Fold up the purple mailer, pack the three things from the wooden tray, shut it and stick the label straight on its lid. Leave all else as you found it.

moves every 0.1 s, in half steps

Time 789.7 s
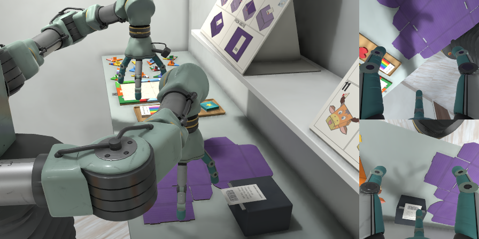C526 R503624423500600500503500600142t500418647i571541647m429541647e481570356 L471603523500600500497500400142t500582647i571459647m429459647e412568552

R497498499 L497496499
B500503501
B499511504
L497498499 B498522509
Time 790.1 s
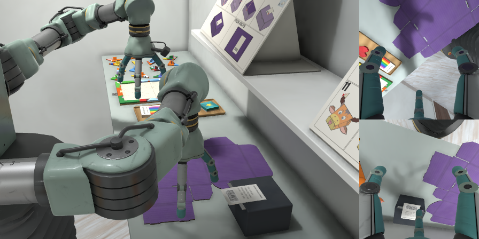C526 R503624426500600500503500600142t500418647i571541647m429541647e481570358 L471603525500600500498500400142t500582647i571459647m429459647e411568554

B497533514
R496496506 B496543518
B495551521
B494556523
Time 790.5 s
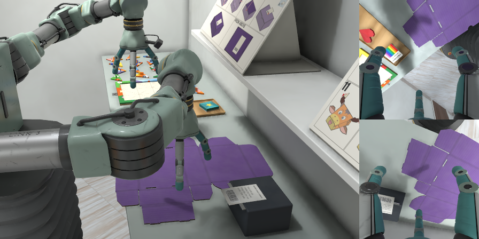C526 R500624451500600500497500600142t500418647i571541647m429541647e482570379 L463603549500600500503500400142t500582647i571459647m429459647e403568572

B493560525
B493561525
B494560525
B494556523
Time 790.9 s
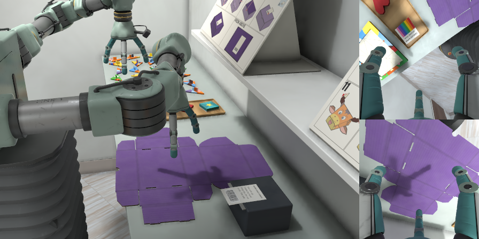C526 R495624484500600500490500600142t500418647i571541647m429541647e482570411 L450604579500600500510500401142t500582647i571459647m429459647e389568597

B495550521
B496543518
B497534514
B497523510
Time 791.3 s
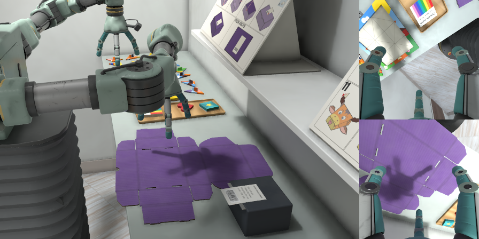C526 R490624506500600500485500599142t500418647i571541647m429541647e480570434 L441604599500600499515499401142t500582647i571459647m429459647e378567616

B499511505
hold
L501494493
hold
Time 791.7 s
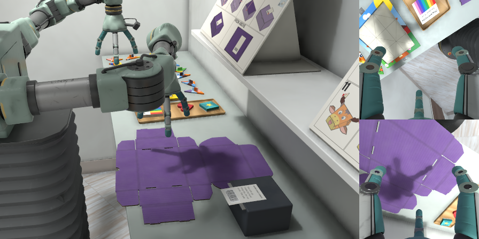C526 R490624507500600500485500599142t500418647i571541647m429541647e480570437 L441603600500600500515500401142t500582647i571459647m429459647e377567619

hold
hold
hold
hold
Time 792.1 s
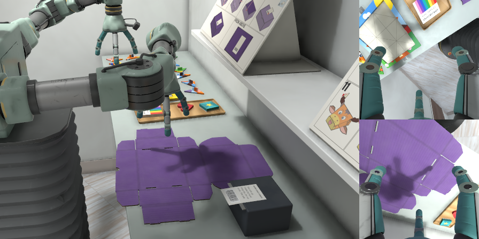C526 R489624508500600500485500599142t500418647i571541647m429541647e480570438 L440603601500600500515500401142t500582647i571459647m429459647e376568619

hold
hold
hold
R497498499
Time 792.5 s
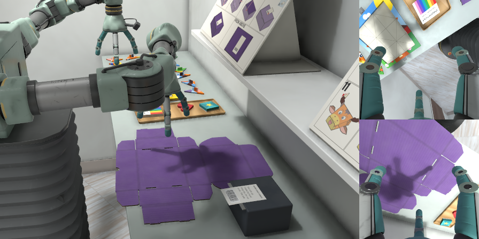C526 R489624508500600500485500599142t500418647i571541647m429541647e480570438 L440603601500600500515500401142t500582647i571459647m429459647e376568619

hold
hold
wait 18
R495498489t500506500i495497500m505497500 L501500488500488500500t500494500i495503500m505503500
R493500481502500499500t500512500i490494500m510494500 L503506476501474502500t500488500i489506500m511506500
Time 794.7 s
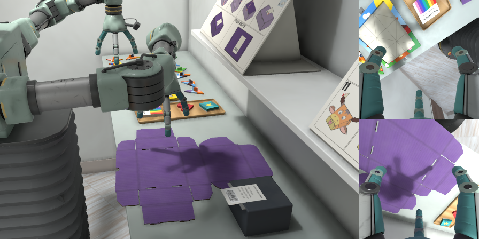C526 R489624508500600500485500599142t500420647i570540647m431540647e480570438 L440603600500600500516500401142t500581647i570460647m430460647e376568619

R487504466503500501500t500511500i490494500m510494500 L509514455504452503500t500489500i490506500m510506500
R484506452504500500500t500509499i491495499m509495499 L514522439505434504500t500491500i491505500m509505500
R479508441505500502500t500506500i491495500m509495500 L515528425505418504500t500494500i491506500m509506500
R478510435507500501500t500505500i490495500m510495500 L518532417503406505500t500495500i490506500m510506500
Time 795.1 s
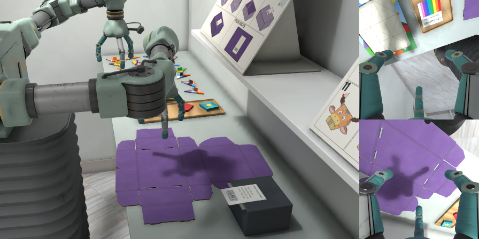C526 R487625502500600502485498599115t500433647i557533647m443533647e481572431 L442607593498600501544502410116t500567647i557467647m443467647e381567618

R475510434t500506500i490494500m510494500 L518532412505400504500t500495500i491506500m509505500
R474512432505500502500t500507500i490494500m510494500 L518534412505398504500t500493500i490505500m510505500
R474512432505500502500t500508500i490494500m510494500 L518534412505396504500t500492500i490505500m510505500
R476512431507500501500t500508500i490494499m510494499 L518534412503396505500t500492500i490505500m510506500
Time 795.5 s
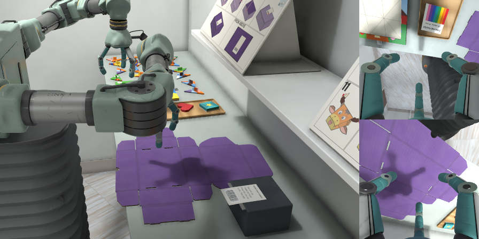C526 R484627492499600505485495599092t500441647i545526647m455526647e482576419 L445612580494600502583506445093t500559647i545474647m455474647e392569617

R476510431507500501500t500508500i490494495m510494495 L519534410503396505500t500492500i490506496m510506496
R476512431507500501500t500508500i490494491m510494491 L519534410503396505500t500492499i490506491m510506491
R476510431t500508500i489493487m511493487 L520534411503396505500t500492500i490506488m511506488
R476512431505500502500t500511495i492495490m508495490 L518534412500396504500t500490497i491505490m509505490
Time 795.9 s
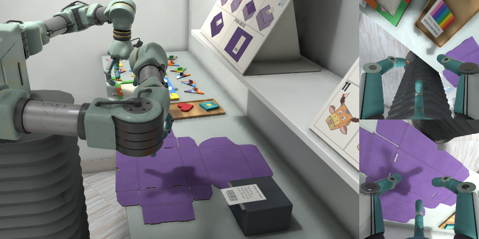C526 R480629482499600509485491598064t500451647i531518638m469518638e481579407 L449618566491600499600509497065t500549646i532482639m469482639e404573614

R474512432505500502500t500512492i497498495m503498495 L518534412498396505500t500488492i496502494m503502494
R474512432505500502500t500512489i498499499m502499499 L516534413497398504500t500488489i497502497m502502497
R474512432505500502500t500511492i497499499m503499499 L518534412496398505500t500488490i501500500m499500500
R477510433507500501500t500510498i490495495m510495495 L518534412496398505500t500491498i494504497m507504497
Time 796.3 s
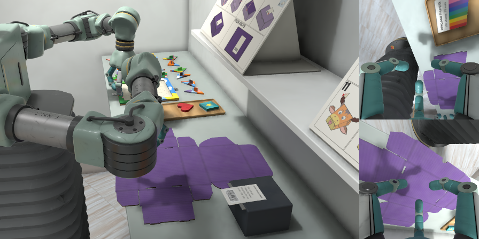C526 R477632472498599512485488598046t500467636i526515633m474515633e478582395 L452623553491599493587512548048t500534636i527484633m473485633e414581609

R477510433507500501500t500499501i500500499m500500499 L518534412494396505500t500503503i499501500m501500500
R476510431t500499497i502501501m498501501 L516534413493396504500t500502500
R474512432505500502500t500499496 L516534413493396504500t500499496i502499501
R475512434505500502500t500503498i496497498m504497498 L516536413495396503500t500495496i495503497m505503497
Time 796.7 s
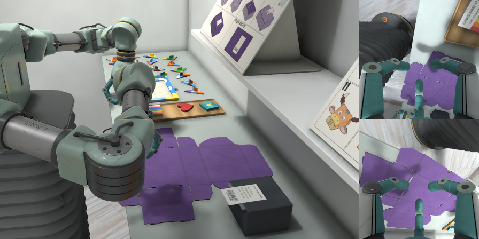C526 R474634462498599515485485598043t500469633i525514632m475514632e473585383 L455629540494599486549515586045t500532635i525486633m474485633e421592604

R476514436505502502500t500499501i501501501m499501501 L517536415496400505500t500500498i501499500m499500500
R478518439505502502500t500500499i499499500m501499500 L516538422496408505500t500499499i498501499m503502499
R481528449504500500500t500500499i503502502m497502502 L512544436495424503500t500500499i503498502m497498502
R485538463504500500500 L508552453496442502500i502499501m498499501
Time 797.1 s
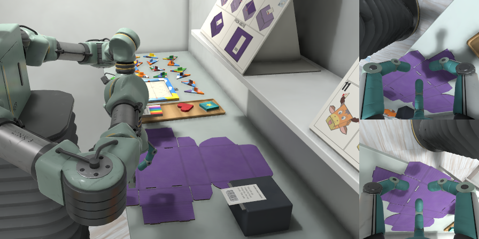C526 R470637452497598518486482597041t500470633i524514632m476514632e467588372 L458635527500598482501518598041t500530633i524486632m476486632e428603595

R491550478 L503558471
R495554489i501501500m499501500 L502558486498482501500
R495550496 L500550496
R497540499 L499540498
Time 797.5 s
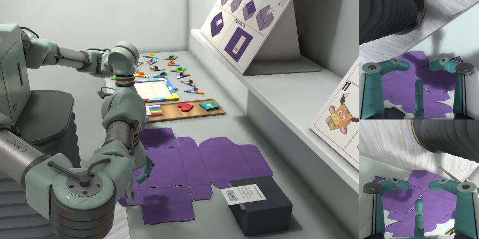C526 R469645449497598519486481597044t500470633i526515633m474515633e464593369 L459644524502598481486519597044t500530633i526485633m474485633e426611593

L497524499
hold
hold
hold
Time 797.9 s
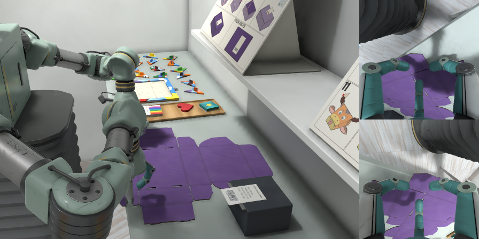C526 R469648449497598519486481597044t500470633i526515633m474515633e463595369 L459648524502598481486519597044t500530633i526485633m474485633e425613592

hold
hold
R497498499
R497496499 L497496499
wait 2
R497498499 L498498501
R498504501 L498504501
R498508501 L497508499
R498512501 L497512499
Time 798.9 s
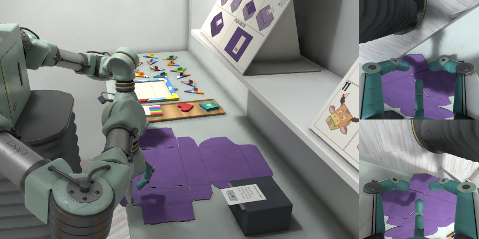C526 R469648449498598519486481597044t500470633i526515633m474515633e463595369 L458648524502598481486519597044t500530633i526485633m474485633e425613593

R498514501 L497514499
R496514500 L499514498
R496514500 L499514498501500497500
R498512501 L499512498
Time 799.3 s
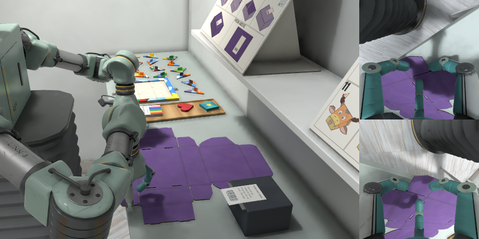C526 R469651450497598519486481597044t500470633i526515633m474515633e463597369 L458651523502598481486519597044t500530633i526485633m474485633e424615592

R498512501 L497512499
R498512501 L497514499
R498514501 L497514499
R498514501 L497514499
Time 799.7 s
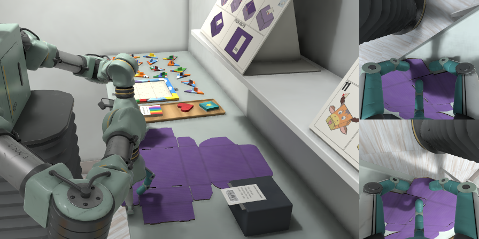C526 R469653450498598519486481597044t500470633i526515633m474515633e462598369 L458653523503598481486519597044t500530633i526485633m474485633e423616592

R498514501 L499514498
R498496501 L497496499
hold
Rt500499502 L499494498t500501502
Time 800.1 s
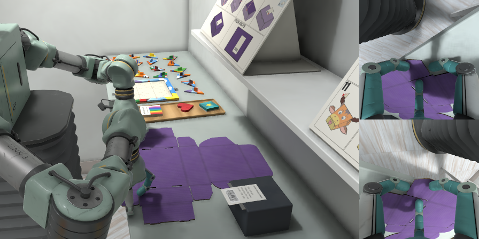C526 R469653450498598519486481597043t500471632i526515633m474515633e462598369 L458653523503598482486519597043t500529632i526485633m474485633e423616592

hold
Rt500499501
R497498499
hold
R496500505 L500500496
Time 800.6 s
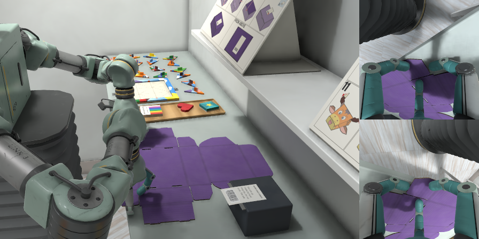C526 R469653450498598519486481597044t500470633i526515633m474515633e462598369 L458653523503598481486519597044t500530633i526485633m474485633e423616592

R496500509 L500500491498500501500
R496500513 L502500486
R496500513 L502500486
R497496511 L501496488
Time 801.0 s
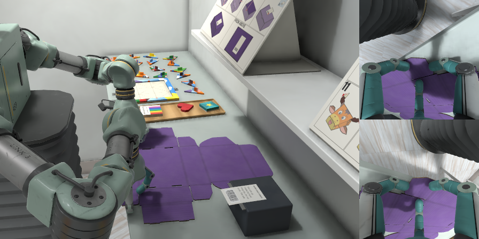C526 R469653451497598519486481597044t500469633i526515633m474515633e463599370 L459653522503598481486519597044t500530633i526485633m474485633e424617591

R498492505 L499492494
R498488505 L500488496
R498484505t500502500 L498484496500500500500
R498478505 L498478496
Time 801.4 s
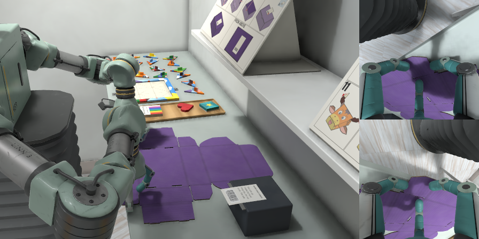C526 R469652452497598519486481597046t500467634i526515633m474515633e464598371 L459652521503598481486519597045t500532634i526485633m474485633e425616591

R496474506t500504499 L499474494t500497499
R497468508t500504498 L500468491
R497462513t500505498 L500464487t500496498
R497458520 L501458479t500495497e530474489
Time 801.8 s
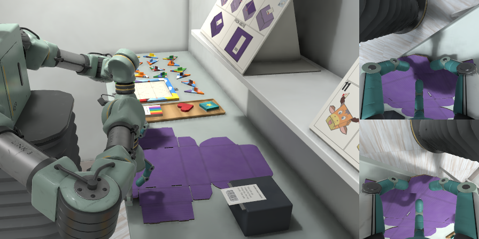C526 R469647453497598519486481597045t500468634i526515633m474515633e465596372 L459647520503598481485519597046t500533634i526485633m474485633e427614590

R496458527t500505497 L502458472t500494497e537468485
R493458535t500506497 L502458465e543468478
R492462542 L503462458t500494498e545476470
R492466551t500505499 L506468450t500494499
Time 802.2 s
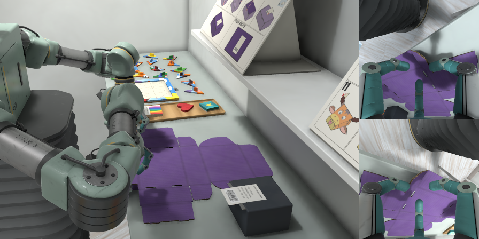C526 R468641457498598519486481597043t500471631i526515633m474515633e468593376 L460641516503598481486519597043t500529631i526485633m474485633e433609588

R491474556t500504500 L505474444
R490482559501500502500 L508482440t500498501
R491490561t500500502 L507490438t500500502e544490450
R491500561 L507500438t500502503e540492455
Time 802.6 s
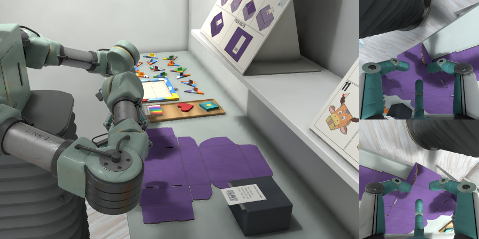C526 R467638466497598519486481597041t500474630i526515633m474515633e473592385 L461638507503598481486519597041t500526630i526485633m474485633e441607581

R491508556t500498503 L506508441e534496456
R492518547t500497503 L505518453t500504503
R494526532t500496503 L503526467
R496536518t500495503 L500536482t500505503
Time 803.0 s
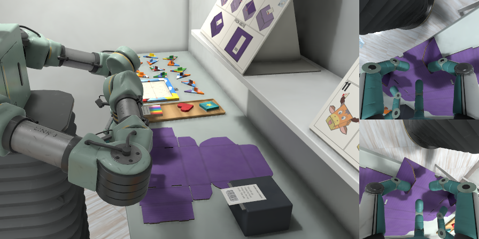C526 R466641473497598519486481597043t500471633i526515633m474515633e476594393 L462641500502598481486519597043t500529633i526485633m474485633e445607575

R497542511t500496501 L499542489
R497544504 L497544495t500502501
R496544502 L496544497t500502500
R497538499 L497540499
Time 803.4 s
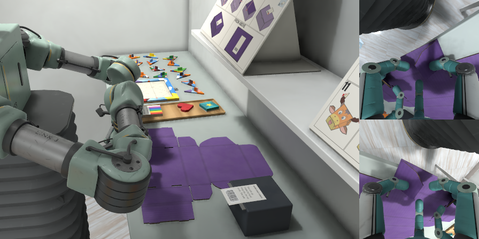C526 R465648474497598519486481597045t500469634i526515633m474515633e475599394 L462648499503598481486519597045t500531634i526485633m474485633e443612574

R497532499t500500499 L498532501t500501499
R500524500 L498524501t500500499
R500516500 L500514500
hold
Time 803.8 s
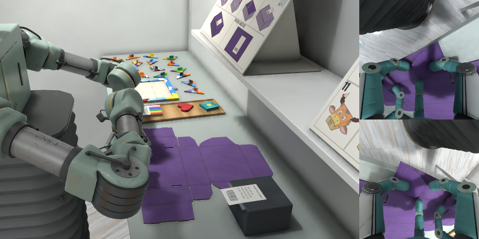C526 R465652474497598519486481597044t500470632i526515633m474515633e474602394 L462652499503598481486519597044t500530632i526485633m474485633e442614574

Rt500500501 Lt500500501
hold
hold
R498488501 L499488498
R498472501t500499502 L497472499
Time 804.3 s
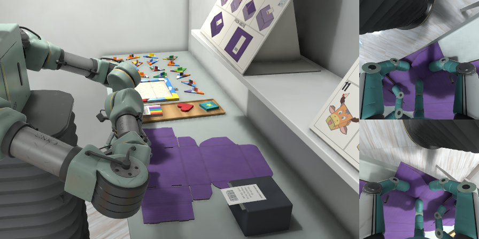C526 R466652474497598519486481597044t500470632i526515633m474515633e474601394 L462652499503598481486519597044t500530632i526485633m474485633e442614574

R499456494 L496456506t500500502
R500446482 L495446516
R503446467 L494446532
R504452455 L491454545
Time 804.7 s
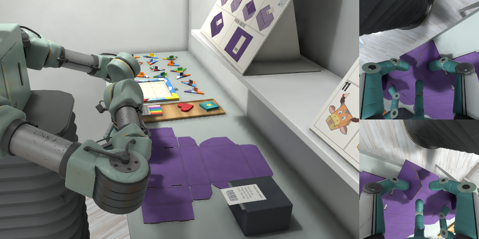C526 R466644471497598519486481597044t500469633i526515633m474515633e474597392 L462644502503598481486519597044t500530634i526485633m474485633e443610576

R506470450 L490470550t500500499
R509488453t500501499 L493488548
R523500466499500498500 L513500538t500500499
R543506483 L538506530501500497500
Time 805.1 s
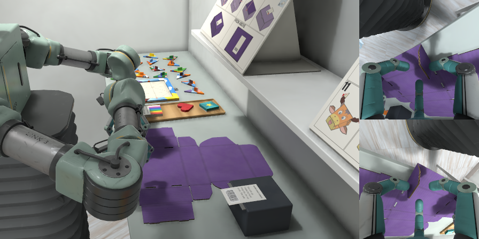C526 R468642465497598519486481597044t500470633i526515633m474515633e472595385 L462642509503598481486519597044t500530633i526485633m474485633e439607582

R576508495500500496500 L574508525500500496500
R604510501502500495500 L600510530501500493500
R621512495501500493500 L615512540501500493500
R628512482501500493500 L617512553501500493500
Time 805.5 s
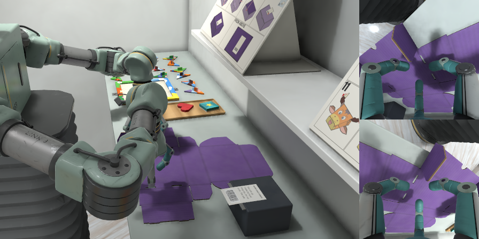C526 R484644464499598519485481597044t500470633i526515633m474515633e472594384 L477644514505598481486520597044t500530633i526485633m474485633e439606583

R628512469501500493500 L612512566501500493500
R625512459501500493500 L608512575501498493500
R615516457501500493500 L598516573
R602520462 L587518565502500495500
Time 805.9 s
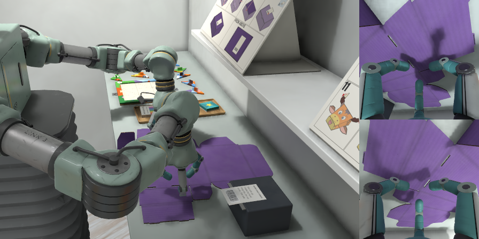C526 R503647459502598520485481597044t500470633i526515633m474515633e472592383 L494647525508598481486520597044t500530633i526485633m474485633e440603584

R576522473500500496500 L566522545
R551522485 L544522529
R526516494 L522516513
hold
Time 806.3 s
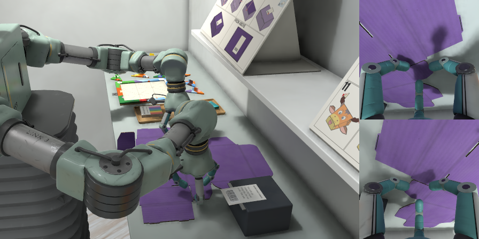C526 R512650456503598520484481597044t500470633i526515633m474515633e472593384 L501650529509598482487519597044t500530633i526485633m474485633e440603583

hold
hold
hold
R499504503 L501506502
R500512504 L501514502
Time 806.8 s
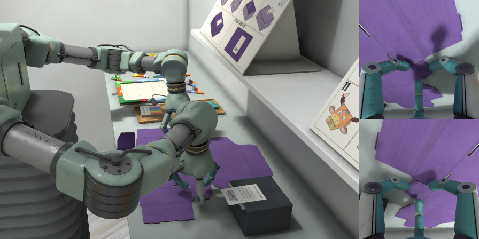C526 R512651456504598520484481597044t500470633i526515633m474515633e472593385 L501651530509598482487519597044t500530633i526485633m474485633e440603583

R500516504499502498500 L501518502
R499514503 L500516500
R498508505 L500508496
R496504509e505498511 L500502491
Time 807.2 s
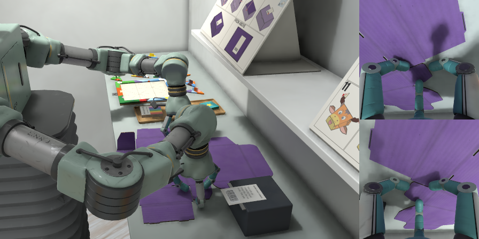C526 R512653457504598519485481597044t500470633i526515633m474515633e472595385 L502653530509598482487519597044t500530632i526485633m474485633e440605582

R497500511 L500500487
R497498513 L500500487
R498494510 L501496488
R496490506 L499492494
